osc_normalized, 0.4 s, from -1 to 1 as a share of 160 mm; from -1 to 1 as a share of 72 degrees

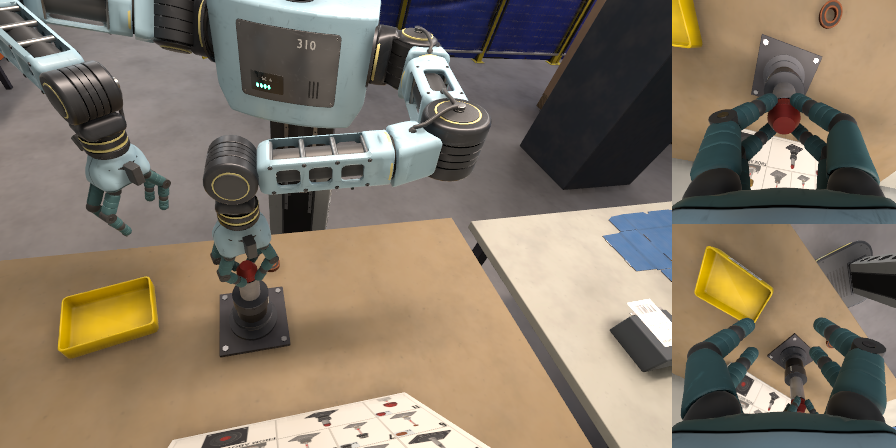R 397 -210 1080, 0 1 -100, -92 40 0, 60, tips 19 -38 131, 19 38 131, -19 38 131, -19 -39 131. L 453 1 1040, 0 0 -100, -60 80 0, 12, tips 19 14 131, 19 -14 131, -19 -15 131, -19 15 131. Base. Camera 784 144 1544, -69 0 -73, -12 99 11

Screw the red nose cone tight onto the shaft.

[0.000, 0.000, 0.000, 0.000, 0.000, 0.000, -0.08, 0.000, 0.000, 0.000, 0.000, 0.000, 0.000, 0.000, 0.000, 0.000, 0.000, 0.000, 0.000, -0.003, 0.000, 0.003, 0.001, 0.001, 0.341, 0.40, -0.004, 0.076, 0.000, 0.000, -0.069, 0.001, 0.000, -0.062, 0.001, 0.000, 0.069, 0.002, 0.000, 0.000, 0.000]
